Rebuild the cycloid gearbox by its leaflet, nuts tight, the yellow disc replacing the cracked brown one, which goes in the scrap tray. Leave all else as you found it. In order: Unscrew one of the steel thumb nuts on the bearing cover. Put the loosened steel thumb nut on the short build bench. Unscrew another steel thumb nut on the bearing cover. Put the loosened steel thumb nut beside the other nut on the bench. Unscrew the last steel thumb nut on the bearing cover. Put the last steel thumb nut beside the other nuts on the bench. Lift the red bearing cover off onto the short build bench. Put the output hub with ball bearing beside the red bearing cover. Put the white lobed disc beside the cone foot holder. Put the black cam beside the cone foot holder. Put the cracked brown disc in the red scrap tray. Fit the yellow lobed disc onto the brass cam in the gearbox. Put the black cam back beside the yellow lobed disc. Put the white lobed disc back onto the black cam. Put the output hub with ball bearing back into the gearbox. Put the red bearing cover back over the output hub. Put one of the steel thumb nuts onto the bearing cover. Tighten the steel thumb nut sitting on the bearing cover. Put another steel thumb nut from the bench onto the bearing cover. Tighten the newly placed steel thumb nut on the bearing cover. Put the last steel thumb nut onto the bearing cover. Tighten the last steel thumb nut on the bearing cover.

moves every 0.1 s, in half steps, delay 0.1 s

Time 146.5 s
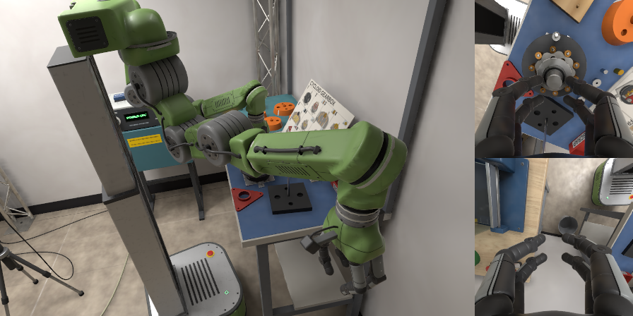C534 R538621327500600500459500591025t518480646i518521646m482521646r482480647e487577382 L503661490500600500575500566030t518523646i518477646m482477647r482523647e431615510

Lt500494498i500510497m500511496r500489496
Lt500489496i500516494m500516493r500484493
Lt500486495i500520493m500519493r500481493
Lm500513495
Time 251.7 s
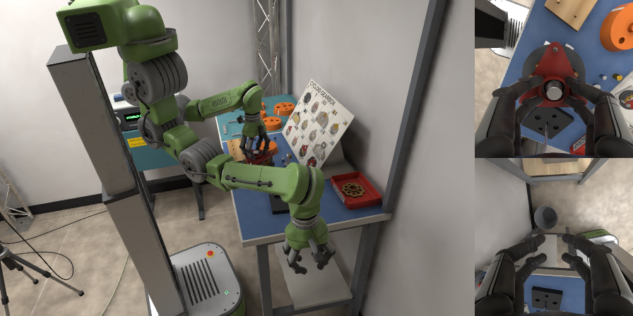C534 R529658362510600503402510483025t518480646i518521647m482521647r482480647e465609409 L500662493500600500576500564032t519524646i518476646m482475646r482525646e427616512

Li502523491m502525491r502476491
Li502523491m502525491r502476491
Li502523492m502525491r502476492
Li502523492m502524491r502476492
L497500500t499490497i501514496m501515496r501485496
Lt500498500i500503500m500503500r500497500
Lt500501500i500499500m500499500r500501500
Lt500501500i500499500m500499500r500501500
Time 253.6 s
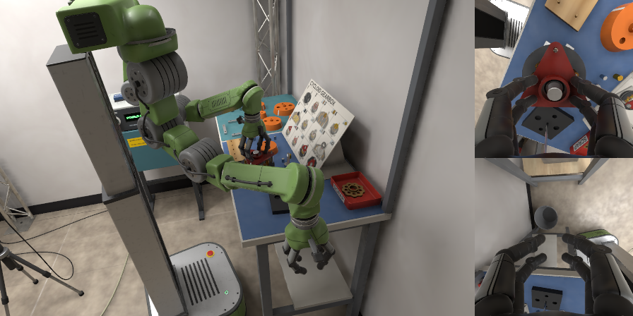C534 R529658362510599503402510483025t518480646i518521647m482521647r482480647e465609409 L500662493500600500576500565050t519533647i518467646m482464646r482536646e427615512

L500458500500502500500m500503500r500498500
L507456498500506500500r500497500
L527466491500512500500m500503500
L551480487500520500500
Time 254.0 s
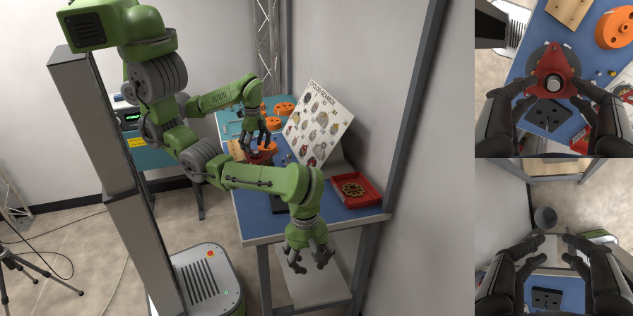C534 R529658362510599503402510483025t518480646i518521647m482521647r482480647e465609409 L501654493500600500578500563050t519533647i518467646m482465647r482535646e429612511

Re500502500 L575492480500530500500e571470482
L591498476500538500500
L597508472500540497500
L592520474498540496500
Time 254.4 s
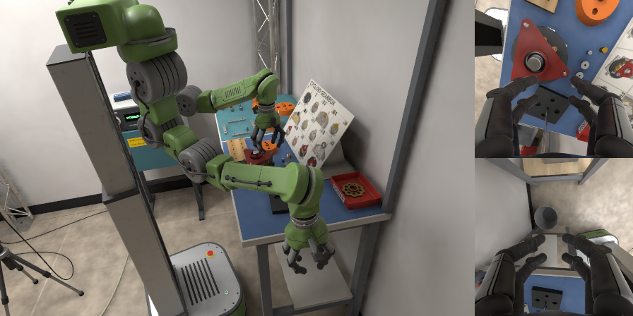C534 R529658362510599502402510483025t518480646i518521647m482521647r482480647e465609409 L516652489499600500589501546050t519533647i518467646m482467647r482534646e444605507

L579542479498534496500
L562562483498526496500
L537574489498518496500
L519574495498510496500
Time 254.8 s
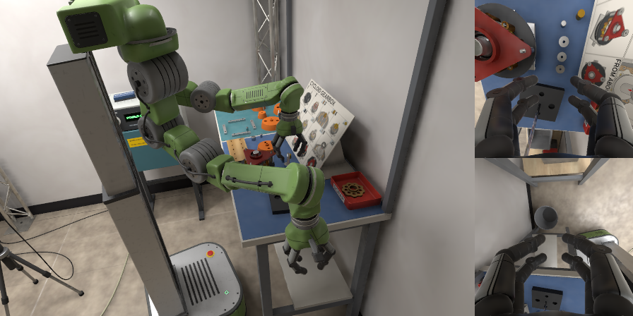C534 R529658362510599502402510483025t518480646i518521647m482521647r482480647e465609409 L535663484498600500598501521050t519533647i518467646m482467647r482533646e461602503

L506558499
L499538502
L497522500
L497512500
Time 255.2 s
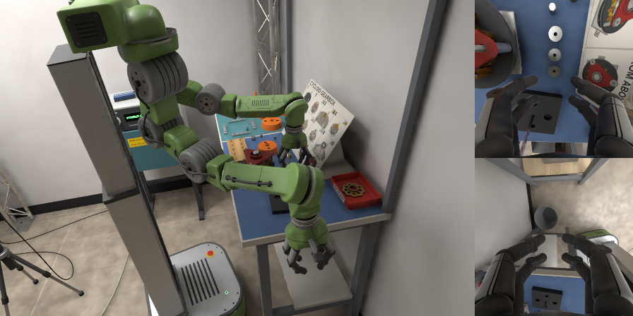C534 R529658362510599503402510483025t518480646i518521647m482521647r482480647e465609409 L536674483499600500598501518050t519533647i518467646m482467647r482533646e462605503

hold
hold
hold
L496512502t500497500i500502500m500503500r500498500
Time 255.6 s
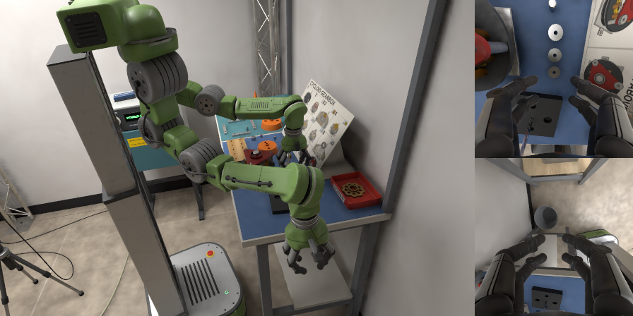C534 R529658362510599503402510483025t518480646i518521647m482521647r482480647e465609409 L537675483500600500598500518050t519533647i518467646m482467647r482533646e462605503

L497528500t500495500i500504500m500505500r500495500
L497540500t500495500i500505500m500505500
L497542500t500495500i500505500m500505500r500495500
L497534500i500504500m500504500r500495500
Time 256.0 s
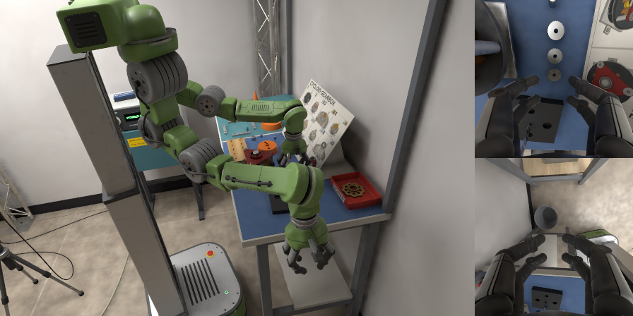C534 R529658362510599503402510483025t518480646i518521647m482521647r482480647e465609409 L536680483500600500598500518043t519529647i518470646m482471647r482530646e462606502

L496524502t500495499i500506499m500507498r500494499
L497512500t500499500i500501500m500501500r500499500
Li500501500r500500501
Li500499501r500501501
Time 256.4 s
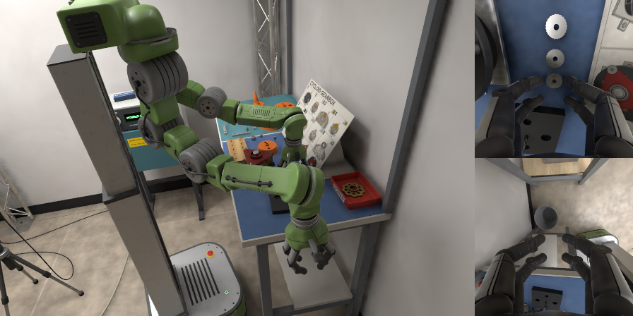C534 R529658362510599503402510483025t518480646i518521647m482521647r482480647e465609409 L537686483500600500598500518033t519524646i518475646m482476646r482525646e463607502

L497498503
hold
hold
L497498500t500494500i500506500m500506500r500494500
Lt500490500i500511500m500511500r500489500
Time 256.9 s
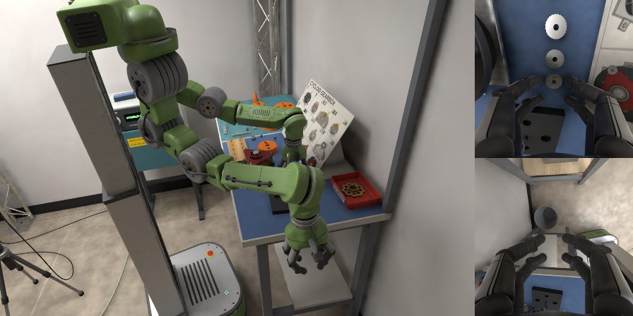C534 R529658362510599503402510483025t518480646i518521647m482521647r482480647e465609409 L537686483500600500598500518034t519525647i518474647m482475647r482526647e463607502

Lt500497499i500505499m500505499r500494499
Lt500499500i500502500m500501500r500498500
Lm500503500r500497500
Lt500494498i500507498m500506498r500494498
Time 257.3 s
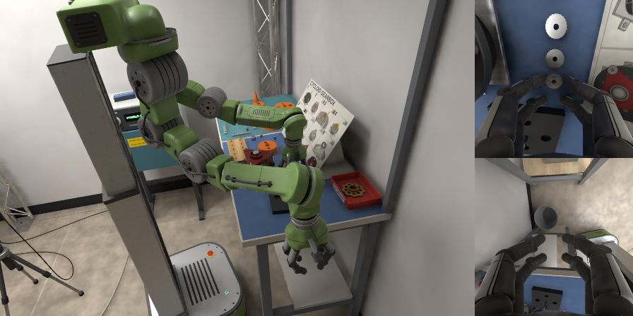C534 R529658362510599503402510483025t518480646i518521647m482521647r482480647e465609409 L537686483500600500598500518024t519520646i518480647m482481646r482518646e463607502

Lt500491497i500513496m500512496r500488496
Lt500488496i500517494m500514494r500486494
Lm500510496
Lr500494498
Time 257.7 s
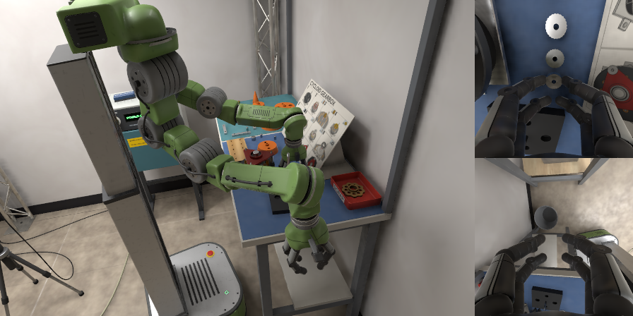C534 R529658362510599503402510483025t518480646i518521647m482521647r482480647e465609409 L537686483500600500598500518020t519518646i518481647m482493642r482507643e463607502

Li500516494m500504499
hold
hold
L497484500
L497468500
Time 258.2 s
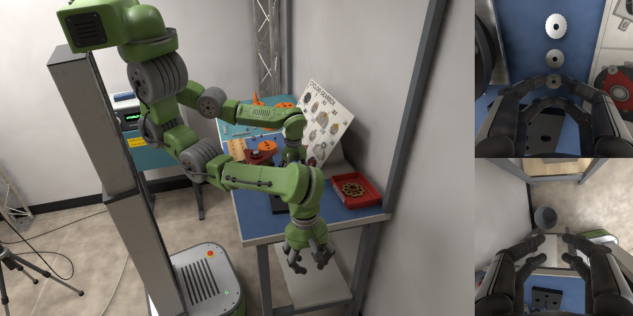C534 R529658362510599503402510483025t518480646i518521647m482521647r482480647e465609409 L536686483500600500598500518020t519518646i518481647m482493643r482506643e463607502

L496452502
L494440501500496500500
L487424500500486500500
L477408500502472501500
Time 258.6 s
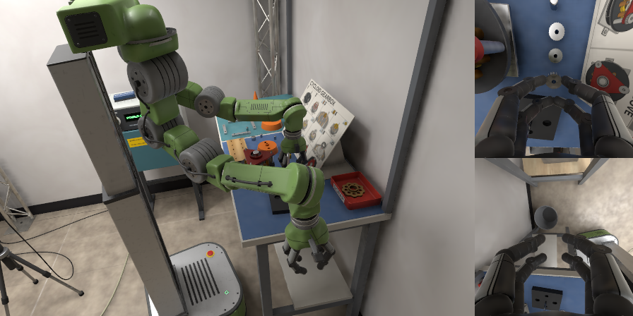C534 R529658362510599503402510483025t518480646i518521647m482521647r482480647e465609409 L536675483500600500598500521020t519518646i518481647m482493643r482506643e461607503

L458404497502448501500
L443412495502424501500
L430432495500406503500
L423450494500396503500
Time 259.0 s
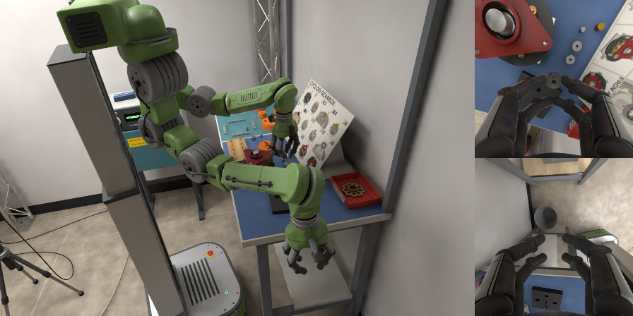C534 R529658362510599503402510483025t518480646i518521647m482521647r482480647e465609409 L525655482501600500574499567020t519518646i518481647m482493643r482506643e451607504

L420470495500392503500
L418482493500390503500
L423494494500394503500
L427500495500400503500
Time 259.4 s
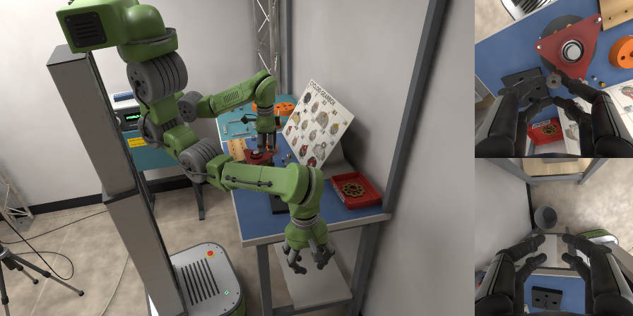C534 R529658362510599503402510483025t518480646i518521647m482521647r482480647e465609409 L509650481501600500505499600020t519518646i518481647m482493643r482506643e439612505

L440508495499418502500
L454516497499440502500
L473526499500464503500
L487528500500484503500
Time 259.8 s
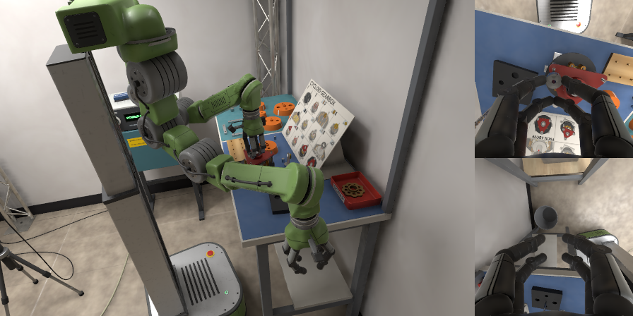C534 R529658362510599503402510483025t518480646i518521647m482521647r482480647e465609409 L499652480501600500462500592020t519518646i518481647m482493643r482506643e432617506

L494522501
L497512500
hold
hold
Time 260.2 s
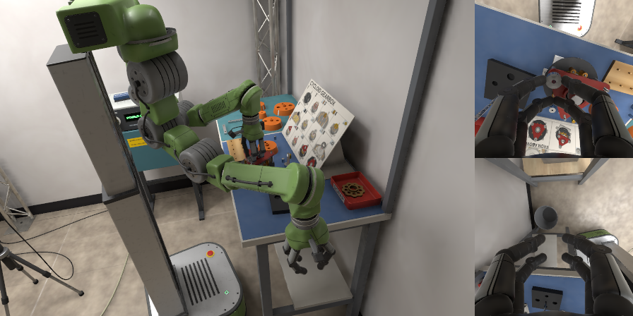C534 R529658362510599503402510483025t518480646i518521647m482521647r482480647e465609409 L499657480500600500458500591020t519518646i518481647m482493643r482506643e431620507

hold
L499502502
L499508502
L499510502
L497510500e497500500
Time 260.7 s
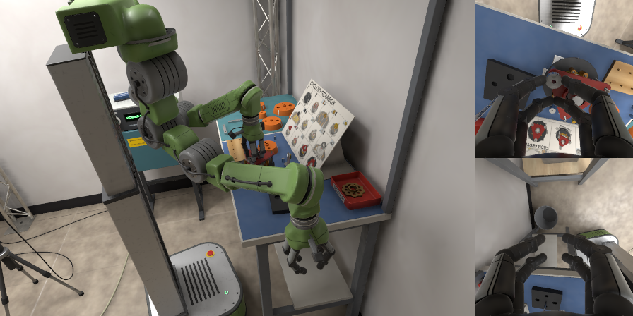C534 R529658362510599503402510483025t518480646i518521647m482521647r482480647e465609409 L499658480500600500459500591020t519518646i518481647m482493643r482506643e431621507

L497510500e497498500
L496510502e497500500
L496508502e497502500
Le500500500
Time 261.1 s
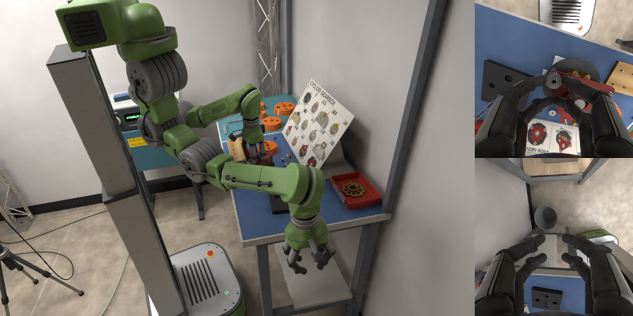C534 R529658362510600503402510483025t518480646i518521647m482521647r482480647e465608409 L499660480500600500459499591020t519518646i518481647m482493643r482506643e430621507

hold
hold
L499498494500548500500
L501498486500596500500
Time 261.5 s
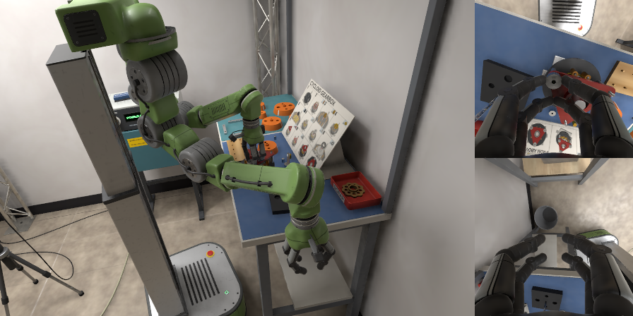C534 R529658362510599503402510483025t518480646i518521647m482521647r482480647e465608409 L499660480500600500470500596020t519517646i518481646m482493643r482506643e431620507

L498498483500616500500
L495498483498616499500
L490498484498616499500
L486498486500618500500
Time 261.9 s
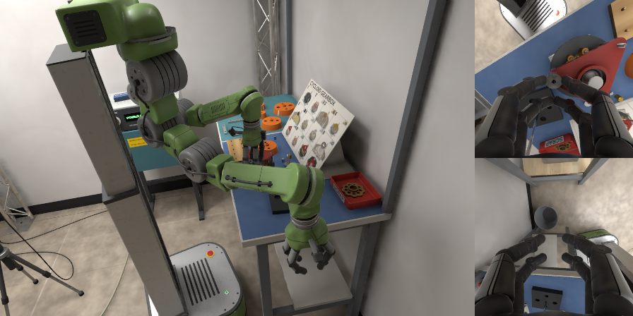C534 R529658362510599503402510483025t518480646i518521647m482521647r482480647e465608409 L499660476500600500543500590020t519518646i518482646m482493643r482506643e431618506

L483500489500618500500
L482500491500616500500
L480500497500616500500
L479498501498616499500
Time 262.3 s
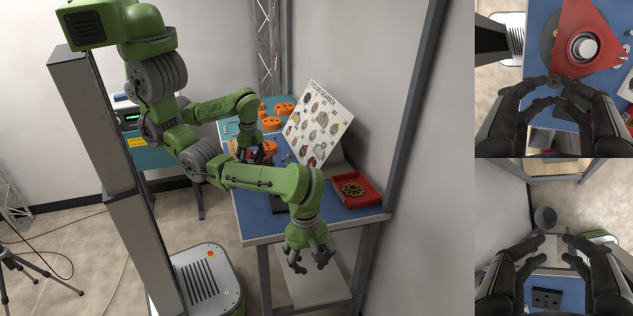C534 R529658362510599503402510483025t518480646i518521647m482521647r482480647e465608409 L496660474500600500599500515020t519518646i518482646m482493643r482506643e427614506

L479498504498616499500
L479500507500618500500
L481500511500618500500
L484500513500616500500
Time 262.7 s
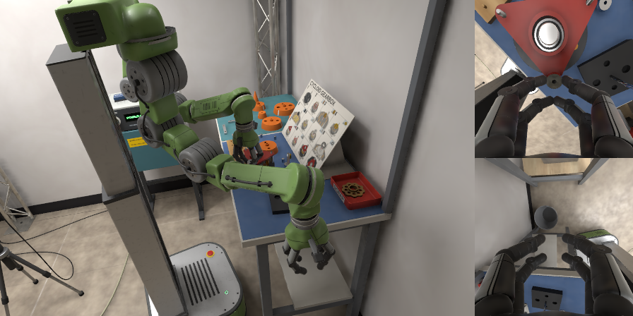C534 R529658362510599503402510483025t518480646i518521647m482521647r482480647e465608409 L492660474500600500582500443020t519518647i518482646m482493643r482506643e424612508

L487500516500616500500
L491500518500616500500
L495500519500616500500e493496505
L498500519500618500500e497504503
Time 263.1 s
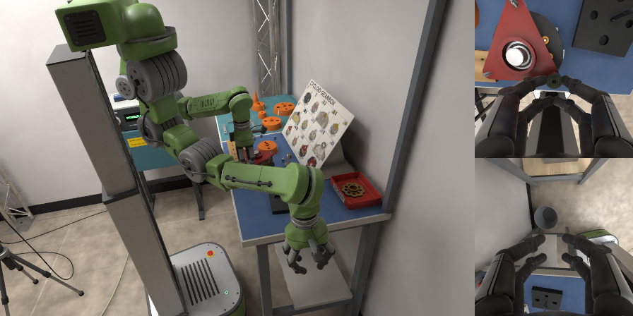C534 R529658362510599503402510483025t518480646i518521647m482521647r482480647e465609409 L490660478500600499500499400020t519518647i518482646m482493643r482506643e421608510

L502500520501618498500e500500503
L505500517500610500500e502494501
L502500510500568500500
L499500504500526500500
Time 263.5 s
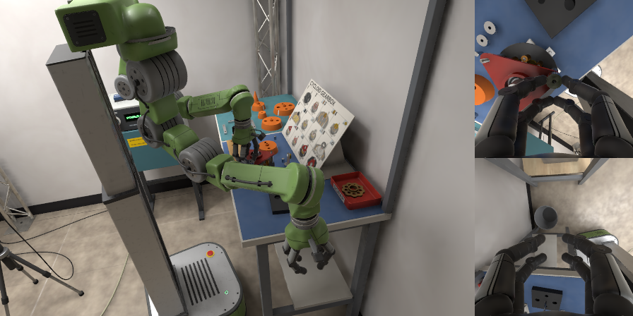C534 R529658362510600503402510483025t518480646i518521647m482521647r482480647e465608409 L491660481500600499436499423020t519518647i518482646m482493643r482506643e421608511

hold
hold
L496500502500496500500t499492497i500511496m500503499r500497499
Lt500497499i500504499m500501500r500499500
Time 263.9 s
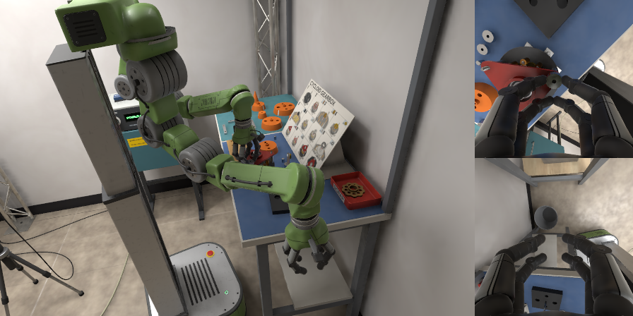C534 R529658362510599503402510483025t518480646i518521647m482521647r482480647e465608409 L492661481500600500433499426020t519518647i518482646m482493643r482506643e421607511

L497500500500494500500t500501500i500499500m500499500r500501500
L497500500501486498500t500501500i500499500m500499500r500501500
L498498493501450498500t500502500i500498500m500498500r500502500
L501498486500412500500t500502500i500498500m500497500r500503500
